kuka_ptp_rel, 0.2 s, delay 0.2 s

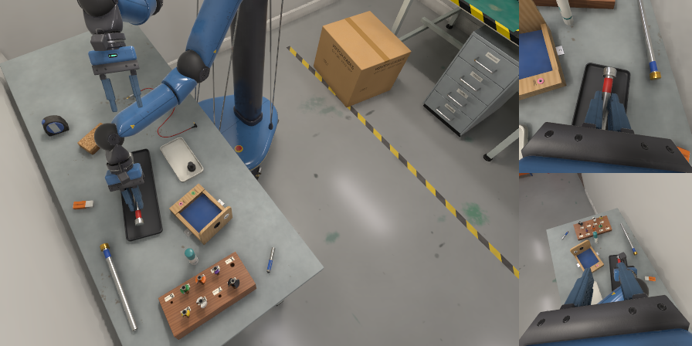R joints -45 56 73 10 -88 159, 571 331 382, 33 58 -75, 92 -38 12, 46. L joints 5 36 56 -30 -74 -117, 693 382 62, 25 51 -82, 90 -43 0, 15. Torso joints 685. Base. Camera 705 900 977, -35 -33 -88, -73 69 3

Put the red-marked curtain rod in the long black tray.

L: PTP_REL {A1 -0.06, A2 0.39, A3 -2.09, A4 -0.36, A5 1.42, A6 1.00}
L: GRIP(0.0)
